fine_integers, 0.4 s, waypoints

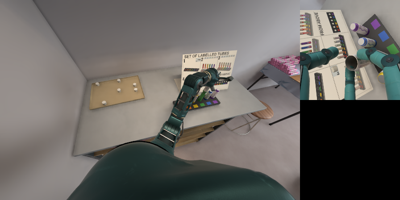R 413 -526 203, 18 -68 -71, -18 69 -70, 35, tips 0 -32 152, 20 11 153, -20 11 153. Base. Head -18 53. Camera 100 -24 641, 56 -19 -80, -32 -95 0
41257,-52558,20259,-3641,27989,-11515,3486,0,-3154,15250,1978,1142,15287,-1976,1141,15280,0,0,0,-3206,9337

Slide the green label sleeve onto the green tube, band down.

41202,-52500,16360,-3642,27993,-11512,2002,0,-3161,15256,1301,755,14995,-1311,761,14997,-3,1,0,-3201,9337
